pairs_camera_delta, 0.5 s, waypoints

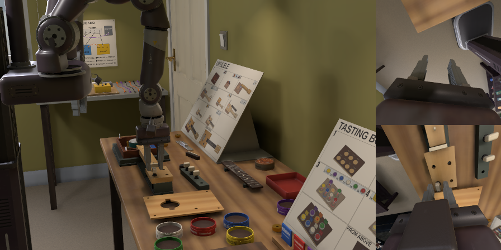R -100 122 1439, 3 97 24, 97 -9 21, 26. L -448 -56 1989, 3 97 24, -28 24 -93, 50. Base. Camera 549, -3 -97 -24

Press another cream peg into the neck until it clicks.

R: position x=+74 y=-44 z=+30 rotation rx=+1.6 ry=+42.9 rz=+10.9 | L: position x=+0 y=+0 z=+0 | base forward=+0 left=+0 turn_left=+0.0
